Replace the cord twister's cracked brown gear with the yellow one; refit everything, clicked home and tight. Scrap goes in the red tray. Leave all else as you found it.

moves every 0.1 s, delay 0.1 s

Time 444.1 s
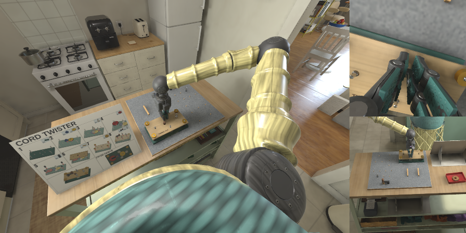C550 R483650382499600500587501549010e599557384 E464550

R500501499500501500520
hold
R499500500
hold
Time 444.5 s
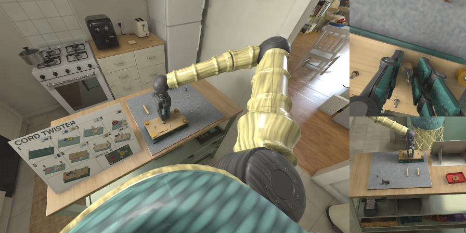C550 R483649382499600500587501549031e599557384 E464550

hold
hold
R500490499
R500479499
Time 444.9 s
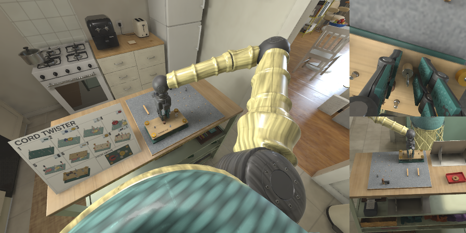C550 R483649382499600500587501549030e599557384 E464550

R500472499
R500471501500498500500
R505474513500493500500e511497494
R512480526499487499500e515502493
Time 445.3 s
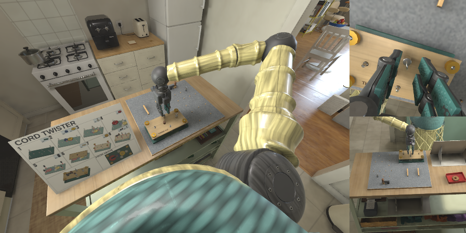C550 R483637383498600500586501551030e601553383 E464550

R518489537500480499500
R521498544500476500500
R522505547500475500500
R522508547500475500500
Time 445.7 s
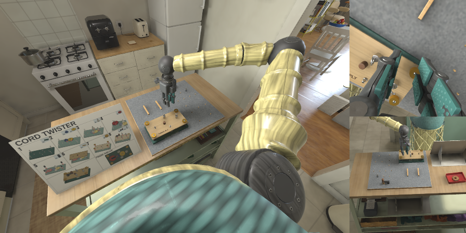C550 R491634401499600499566501575030e608555379 E464550

R522510546501475500500e508509496
R522511547501475500500e507510497
R522512547501475500500e503508499
R522512546501475500500e501505500
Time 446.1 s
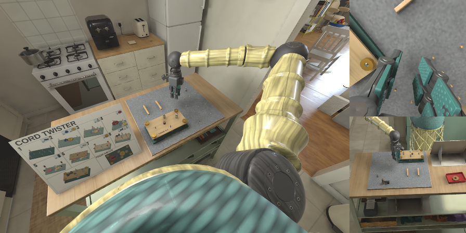C550 R502638421499600499533501594030e612559377 E464550

R522512546501475500500e499503501
R522511546502475500500e496504503
R521511547502475500500e495505504
R521511546501475500500
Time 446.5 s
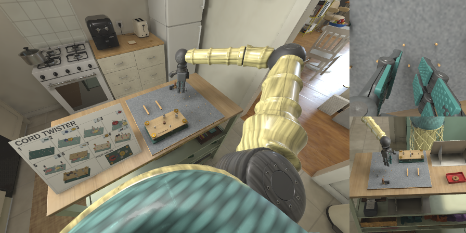C550 R512643442499600499495501600030e612561377 E464550

R521512546501475500500
R521511544501476500500
R517508536501480500500
R512506526502486500500
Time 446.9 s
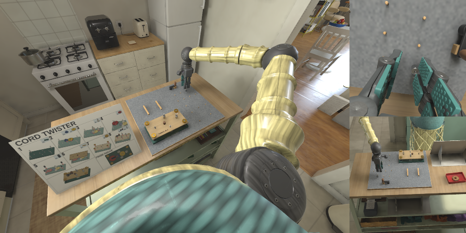C550 R522648462499600499460501592030e607562380 E464550

R505503514502492500500
hold
hold
hold
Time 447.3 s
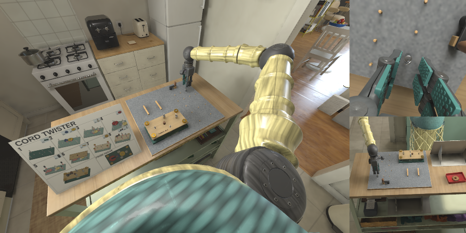C550 R524650467499600500450499587030e605562381 E464550

hold
hold
R499509500
R499519499e496507503
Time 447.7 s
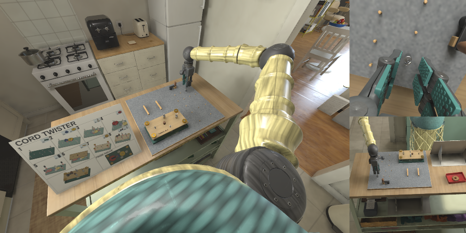C550 R524650467499600500451499587030e605562382 E464550

R499525499e496509503
R500526499e496509503
R500520499e496506503
R500514499e497504502
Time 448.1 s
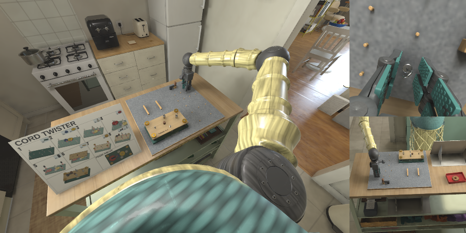C550 R524661467499600500451499587030e603565383 E464550

R499506499e499504501
Re500501500
hold
R500498500500500499470
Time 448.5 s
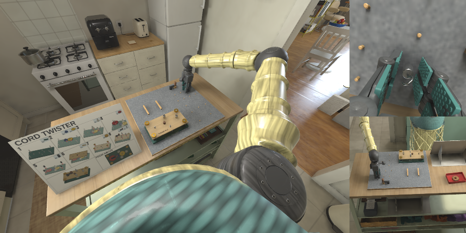C550 R524663467499600500451499587030e602566383 E464550

hold
hold
R499500499
hold
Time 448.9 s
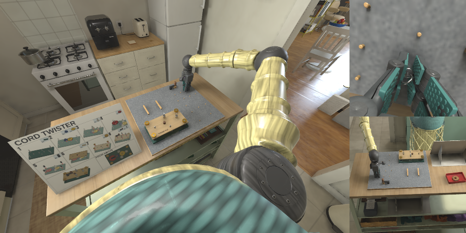C550 R524663467500600500451500587011e602565384 E464550

hold
R499489499
R498478496500502500500
R495472484500507500500
R491474470500513500500e518497490
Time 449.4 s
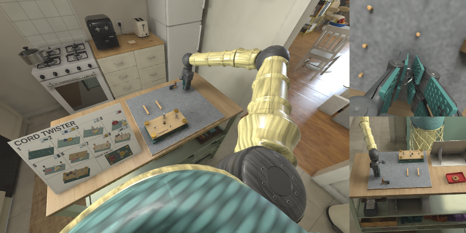C550 R524658466499600500452499588011e603564382 E464550

R487478459500518500500
R485483451499521500500
R484485448499522500500
R485485448499522500500
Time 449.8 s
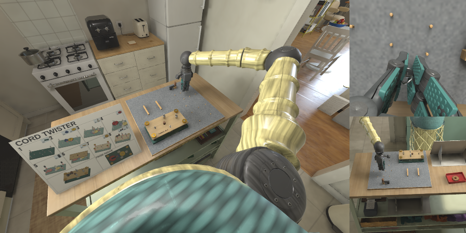C550 R518650450499600501475499597011e611563378 E464550

R485485449499522500500
R484486449499523500500
R484486448499523500500e508501494
R484485448499523500500e507502495
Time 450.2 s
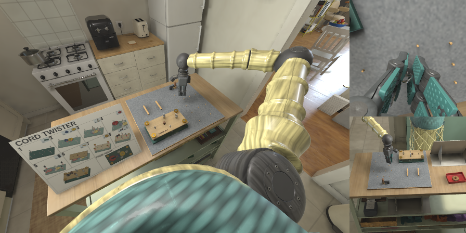C550 R512643428499600501509499600011e617562373 E464550

R485485448498523500500e504501497
R484486448498523500500
R484489447499523500500
R483491447499523500500
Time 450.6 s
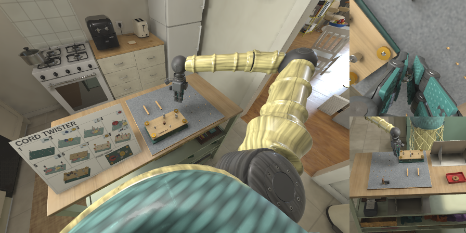C550 R505637405499600501543500590011e620562371 E464550

R483494447499523500500
R483498447499523500500
R483505448499523500500
R485511452499521500500e483497511
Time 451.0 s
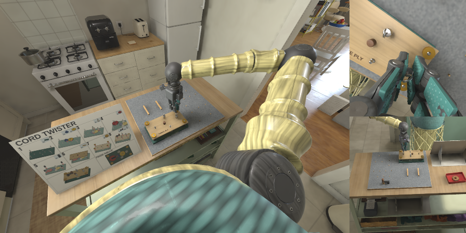C550 R497634382499600501571500570011e617559373 E464550

R489516463499516500500e485501510
R492518475499511500500e488503509
R496512488e494502505
hold
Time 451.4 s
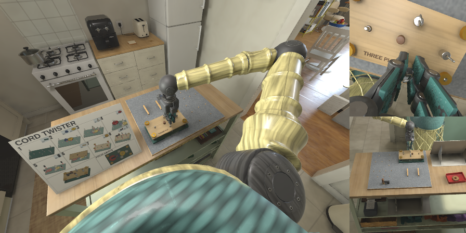C550 R492640366499600501586500550011e610558378 E464550

hold
R499499499500501500500
R499500500
R499500500500500500500
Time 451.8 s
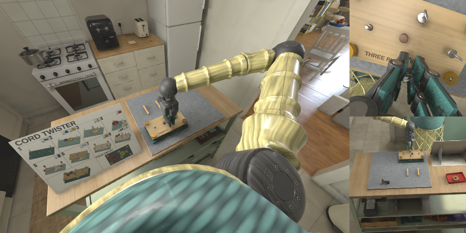C550 R492641365499600500587501549011e610558378 E464550

R500501500
R500505499
R500510500
R499511500
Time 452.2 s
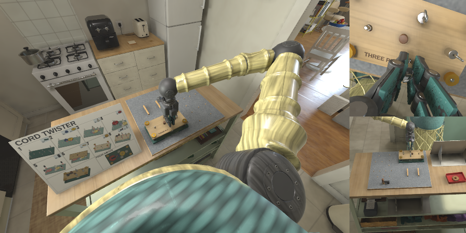C550 R492643365499600500587501549011e609559379 E464550

R499510500
R500509499
R500508499
hold
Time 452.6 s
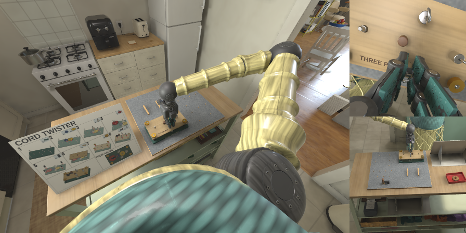C550 R492647366499600500587501549011e608560379 E464550

hold
hold
R500503499
R500507499
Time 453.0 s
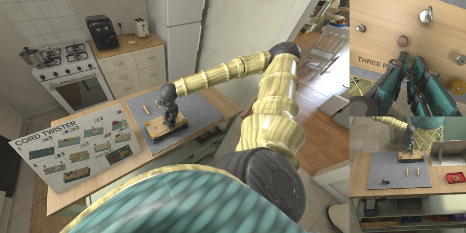C550 R492648366499600500587501549011e608560380 E464550

R500510499
R500513500
hold
R500513500
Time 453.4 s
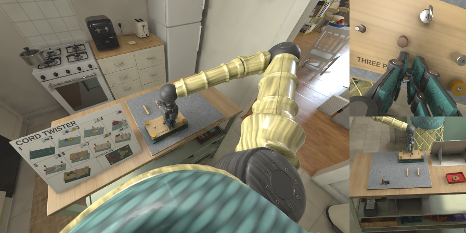C549 R492649366499600501587501549011e608560380 E464550

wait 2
R500509500
R500505500
R500501500
R500497499
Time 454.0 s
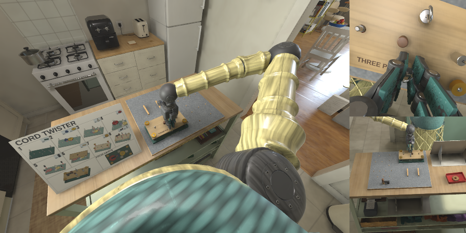C549 R492649366499600500587501549011e608560380 E464550

R500496499
hold
hold
R500499499
R500501499500500500519
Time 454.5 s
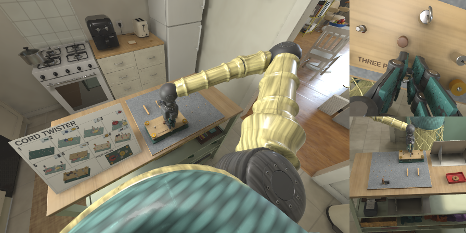C550 R492648366499600500587501549011e608560379 E464550

hold
hold
hold
hold
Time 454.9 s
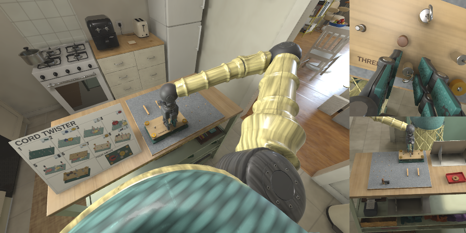C550 R492649365499600500587501549030e608560379 E464550

hold
R500489500
R500478500e505497496
R499473499e503495497
R499471502500499499505e505492497
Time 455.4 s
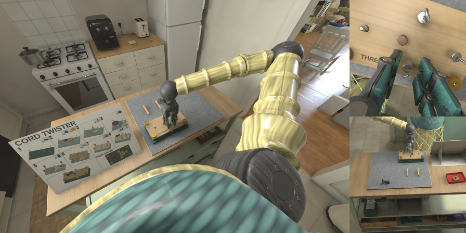C550 R492644366499600500587501549030e610559378 E464550

R499474515500494500500e503494496
R499481528500488500500e506497496
R499490541500482500500e502497498
R499500550500479499500e500501501
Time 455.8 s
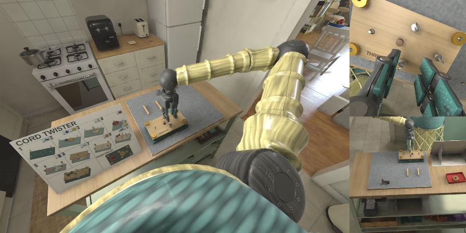C549 R492633372499600500582501557035e612557377 E464550

R499506553500478499500e497501503
R499509553500478500500e495502504
R499510552501478500500e493501505
R499509552501478500500e488500507
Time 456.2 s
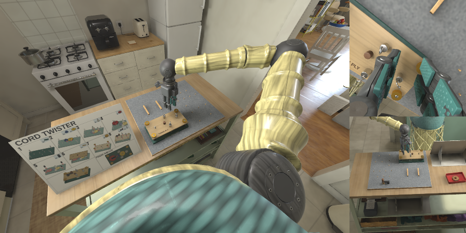C550 R492635395499600499559501581035e610557378 E464550

R498508553501478500500e487501508
R498508553501478500500
R498508553501477501500
R499508552501477501500
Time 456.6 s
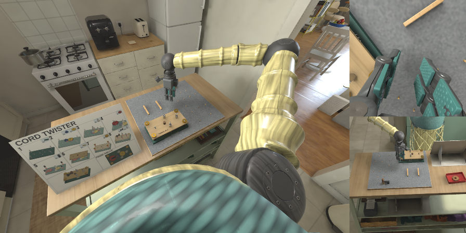C550 R492638418499600499529501596035e605557381 E464550

R499508552502478500500e481502510
R498508553502478500500e478503511
R498508553501478500500e477505511
R499508552501478500500
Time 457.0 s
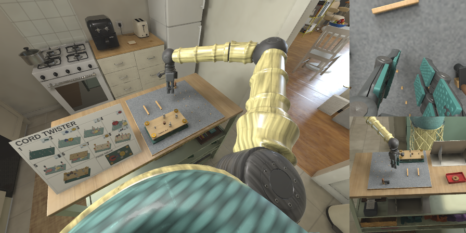C550 R492642442499600499495501600035e596558386 E464550

R499508552502477500500
R498508550502478500500
R498506541501483500500
R498505530501487500500e482507506
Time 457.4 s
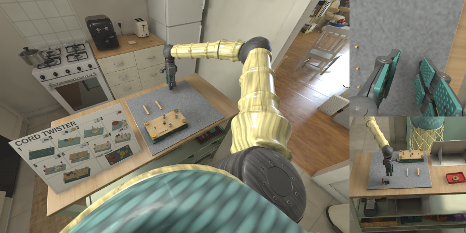C550 R492645465499600499462500592035e583559391 E464550

R499502516
R499501504502498500500
R499499499
hold
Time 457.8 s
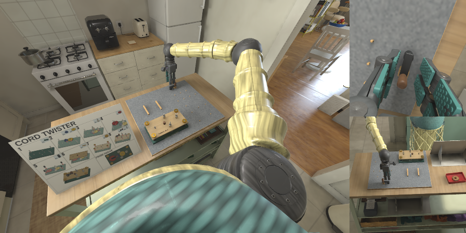C550 R492647473499600500451500587035e578561393 E464550

R499501500
R499511500
R499522499
R499529499
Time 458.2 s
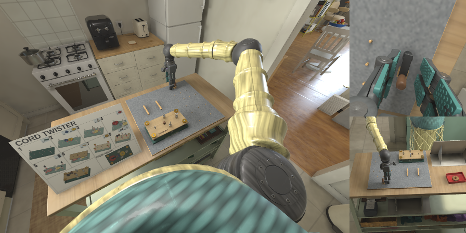C550 R492649473499600501451499587035e578562393 E464550

R499531499e496514502
R499525499
R500517499
R500508499
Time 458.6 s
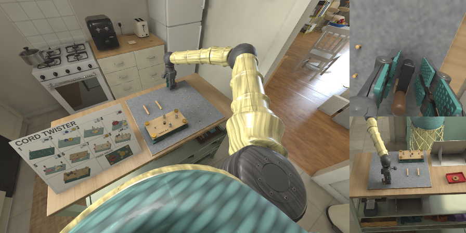C550 R491661473500600500451500587035e576567394 E464550

hold
hold
R499499499500500500465
hold
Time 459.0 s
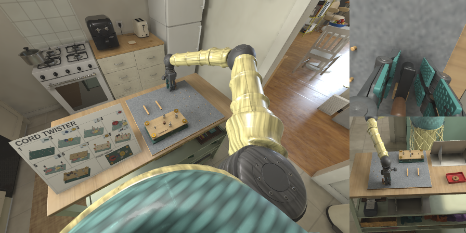C550 R491664473499600500451499587035e575567395 E464550

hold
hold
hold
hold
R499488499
